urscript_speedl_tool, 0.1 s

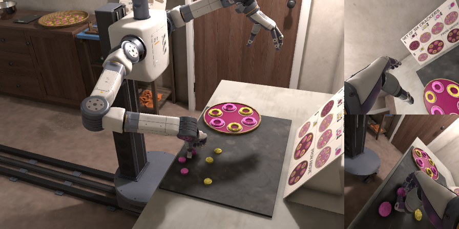R 33 882 1068, 0 100 0, 32 0 95, 14, tips 17 26 107, 17 67 108, 7 43 74, -10 40 66, -21 38 60. L 339 538 1306, 0 100 0, -93 0 38, 96, tips 15 12 123, 21 -106 124, 4 -106 125, -13 -107 122, -28 -104 102. Base. Camera 894, -3 54 84, 100 6 0

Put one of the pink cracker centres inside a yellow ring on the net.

speedl(in_tool([0.000, 0.000, 0.000, 0.00, 0.00, 0.00]), a=5) # right
rq_move(223) # right
set_thumb([0.001, 0.033, -0.014]) # right
set_index([-0.001, -0.033, -0.012]) # right
set_middle([0.000, 0.000, -0.021]) # right
set_ring([0.001, -0.003, -0.016]) # right
set_little([0.002, 0.006, -0.020]) # right
speedl(in_tool([0.000, 0.000, 0.000, 0.00, 0.00, 0.00]), a=5) # left
rq_move(0) # left
set_thumb([0.000, 0.000, 0.000]) # left
set_index([0.000, 0.000, 0.000]) # left
set_middle([0.000, 0.000, 0.000]) # left
set_ring([0.000, 0.000, 0.000]) # left
set_little([0.000, 0.000, 0.000]) # left
set_base([0.000, 0.000, 0.00])
